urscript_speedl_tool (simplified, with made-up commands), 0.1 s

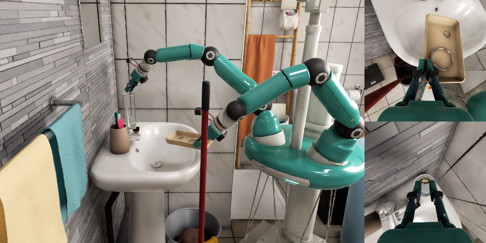R -279 387 1532, -56 77 32, 50 0 87, 20. L 65 494 1073, -55 73 41, 42 -18 89, 3. Camera 604, 0 35 94, 100 -1 0

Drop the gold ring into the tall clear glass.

right: speedl(in_tool([0.000, -0.002, 0.006, 0.04, 0.00, -0.07]), a=5)
right: rq_move(166)
left: speedl(in_tool([0.000, 0.000, 0.000, 0.00, 0.00, 0.00]), a=5)
left: rq_move(255)
